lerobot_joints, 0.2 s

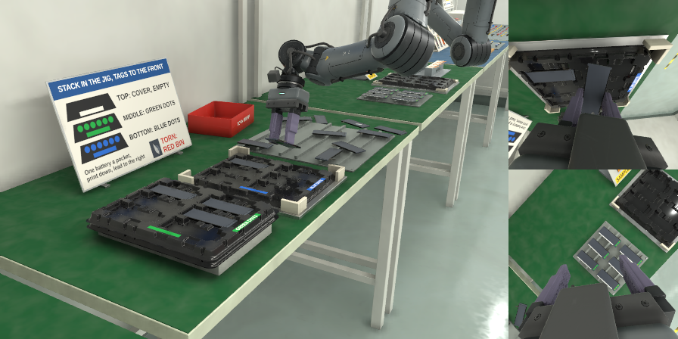R joints -2 0 28 124 2 -94 -2, 427 -458 228, 41 -23 -88, -46 -89 2, 94. L joints -29 41 -11 118 47 -104 -113, 231 464 88, -17 43 -89, -98 -1 19, 37. Torso joints 549. Base. Camera -527 1456 481, 61 -71 -36, -76 -65 1
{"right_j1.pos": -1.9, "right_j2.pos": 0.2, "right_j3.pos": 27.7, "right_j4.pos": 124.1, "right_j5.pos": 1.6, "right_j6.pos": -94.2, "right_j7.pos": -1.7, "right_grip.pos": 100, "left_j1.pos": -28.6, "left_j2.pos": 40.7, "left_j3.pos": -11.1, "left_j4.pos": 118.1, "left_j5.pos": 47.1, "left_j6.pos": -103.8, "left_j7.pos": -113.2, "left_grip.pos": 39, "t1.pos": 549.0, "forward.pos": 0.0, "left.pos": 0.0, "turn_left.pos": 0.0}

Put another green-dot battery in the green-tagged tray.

{"right_j1.pos": -2.0, "right_j2.pos": 0.2, "right_j3.pos": 27.6, "right_j4.pos": 124.1, "right_j5.pos": 1.6, "right_j6.pos": -94.1, "right_j7.pos": -1.6, "right_grip.pos": 100, "left_j1.pos": -31.7, "left_j2.pos": 45.3, "left_j3.pos": -8.6, "left_j4.pos": 115.5, "left_j5.pos": 46.1, "left_j6.pos": -105.7, "left_j7.pos": -111.6, "left_grip.pos": 0, "t1.pos": 549.0, "forward.pos": 0.0, "left.pos": 0.0, "turn_left.pos": 0.0}
